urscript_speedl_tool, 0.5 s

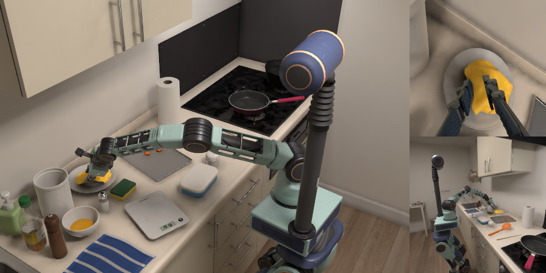R -460 1125 1438, -45 76 47, -3 -53 84, 25. Base. Camera 1194, 0 55 84, 100 0 0

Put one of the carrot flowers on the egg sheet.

speedl(in_tool([0.007, -0.019, -0.115, 0.00, 0.00, 0.00]), a=5)
rq_move(203)
set_base([0.000, 0.000, 0.000])
